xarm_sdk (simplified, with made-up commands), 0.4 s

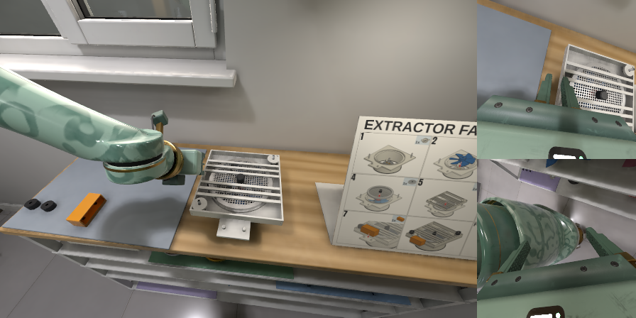R 140 -222 561, 19 52 -83, 61 -73 -31, 110. L 500 165 915, 63 -7 -78, 1 -99 10, 19. Base. Head 7 44. Camera 205 10 1247, 71 9 -70, 13 -99 0
right.set_servo_cartesian([139.9, -222.2, 560.6, -159.6, -27.1, 30.3])
right.set_gripper_position(850)
left.set_servo_cartesian([500.2, 164.7, 915.3, 172.7, -38.4, 5.4])
left.set_gripper_position(147)
base.move(0.0, 0.0, 0.0)
head.move(7.4, 44.1)

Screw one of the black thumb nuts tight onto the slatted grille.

right.set_servo_cartesian([139.9, -221.9, 561.0, -159.7, -27.1, 30.3])
left.set_servo_cartesian([511.6, 241.4, 921.2, 158.6, -28.2, 16.1])
left.set_gripper_position(325)
head.move(7.3, 44.2)
